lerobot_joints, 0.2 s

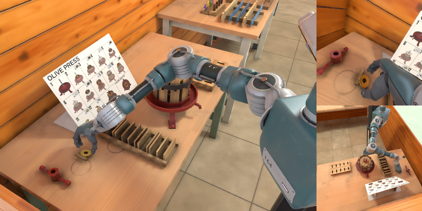R joints 67 66 -87 91 39 -54 92, 608 -384 42, 17 14 -98, 74 -67 3, 54, tips 15 13 125, 23 81 125, 6 82 126, -9 40 66, -21 39 59. Torso joints 628. Base. Camera 477 304 838, -17 -73 -67, -98 22 1
{"j1.pos": 67.4, "j2.pos": 65.7, "j3.pos": -87.2, "j4.pos": 91.2, "j5.pos": 39.2, "j6.pos": -53.6, "j7.pos": 92.5, "grip.pos": 56, "thumb_x.pos": 14.8, "thumb_y.pos": 12.6, "thumb_z.pos": 124.6, "index_x.pos": 23.4, "index_y.pos": 80.9, "index_z.pos": 125.3, "middle_x.pos": 6.2, "middle_y.pos": 81.6, "middle_z.pos": 125.7, "ring_x.pos": -9.5, "ring_y.pos": 40.1, "ring_z.pos": 66.1, "little_x.pos": -21.2, "little_y.pos": 38.9, "little_z.pos": 59.4, "t1.pos": 628.0, "forward.pos": 0.0, "left.pos": 0.0, "turn_left.pos": 0.0}

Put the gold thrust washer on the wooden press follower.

{"j1.pos": 67.1, "j2.pos": 65.3, "j3.pos": -87.1, "j4.pos": 90.7, "j5.pos": 38.7, "j6.pos": -53.6, "j7.pos": 92.9, "grip.pos": 56, "thumb_x.pos": 14.9, "thumb_y.pos": 12.4, "thumb_z.pos": 124.6, "index_x.pos": 23.4, "index_y.pos": 81.1, "index_z.pos": 125.3, "middle_x.pos": 6.1, "middle_y.pos": 81.6, "middle_z.pos": 125.6, "ring_x.pos": -9.5, "ring_y.pos": 40.1, "ring_z.pos": 66.2, "little_x.pos": -21.0, "little_y.pos": 38.9, "little_z.pos": 59.8, "t1.pos": 628.0, "forward.pos": 0.0, "left.pos": 0.0, "turn_left.pos": 0.0}
